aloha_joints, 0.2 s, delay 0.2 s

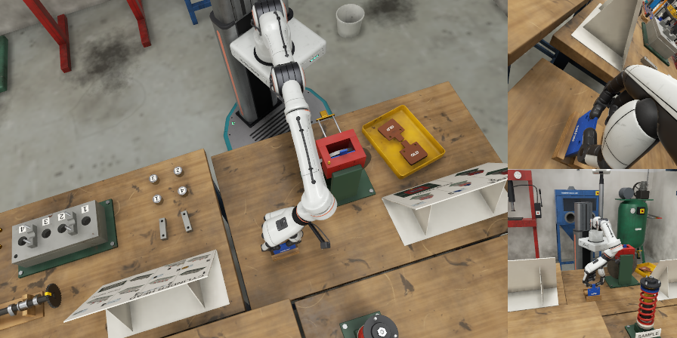R joints 30 75 28 -66 92 69, 682 -508 95, 0 -1 -100, -45 -89 0, 6, tips 25 45 154, 26 84 157, 9 61 96, -14 57 86, -30 57 77. Torso joints 511. Camera 1025 -675 1440, -42 19 -89, 63 76 -14
[0.519, 1.310, 0.497, -1.147, 1.607, 1.199, 0.05, 0.025, 0.045, 0.154, 0.026, 0.084, 0.157, 0.009, 0.061, 0.096, -0.014, 0.057, 0.086, -0.030, 0.057, 0.077, 0.511]

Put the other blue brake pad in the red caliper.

[0.523, 1.176, 0.576, -1.133, 1.604, 1.108, 0.00, 0.027, 0.059, 0.149, 0.028, 0.069, 0.149, 0.009, 0.062, 0.090, -0.014, 0.058, 0.082, -0.030, 0.059, 0.073, 0.512]
